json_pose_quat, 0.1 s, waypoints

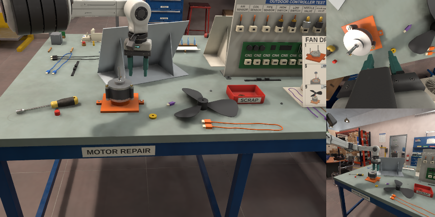R 787 -107 1038, 0 0 -100, 10 -99 0, 44. Base. Camera -211 -298 1479, 86 8 -51, 11 -99 4
{"arm": {"position": [0.787, -0.107, 1.038], "rotation": [0.001, 0.999, 0.052, 0.002], "gripper": 0.044}, "base": [0.000, 0.000, 0.000]}

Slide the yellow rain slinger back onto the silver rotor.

{"arm": {"position": [0.771, -0.124, 1.017], "rotation": [0.003, 0.999, 0.046, 0.000]}}
